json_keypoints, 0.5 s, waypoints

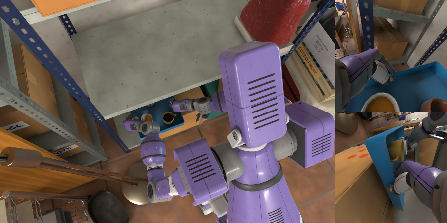R 557 76 470, 71 0 -70, 0 100 0, 0, tips 16 40 124, 22 52 125, 3 53 125, -13 53 121. L 565 336 477, 66 -17 -73, -12 -99 12, 0, tips 15 -38 123, 21 -50 124, 5 -50 124, -13 -50 122. Camera 69 298 1702, 34 -12 -93, -37 -93 -1
{"right": {"points": [471.8, 76.2, 554.2, 557.0, 65.9, 469.8, 557.0, 85.9, 469.7], "thumb": [15.5, 40.4, 123.6], "index": [21.7, 52.2, 125.0], "middle": [2.9, 52.5, 125.0], "ring": [-13.0, 52.7, 121.5]}, "left": {"points": [485.8, 356.6, 564.6, 563.5, 326.4, 477.7, 565.9, 346.1, 475.3], "thumb": [15.2, -37.6, 123.4], "index": [21.4, -49.8, 124.2], "middle": [4.8, -50.5, 124.4], "ring": [-13.0, -49.8, 122.1]}}

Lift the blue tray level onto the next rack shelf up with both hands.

{"right": {"points": [360.1, 58.2, 555.1, 445.3, 47.9, 470.6, 445.3, 68.0, 470.5], "thumb": [19.2, 71.6, 106.3], "index": [19.8, 34.1, 115.6], "middle": [4.4, 42.4, 119.9], "ring": [-11.5, 47.4, 119.1]}, "left": {"points": [373.3, 338.9, 566.4, 451.2, 308.4, 479.8, 453.5, 328.1, 477.3], "thumb": [19.2, -67.7, 108.4], "index": [19.9, -34.5, 115.5], "middle": [4.9, -42.0, 120.1], "ring": [-11.0, -41.8, 118.1]}}
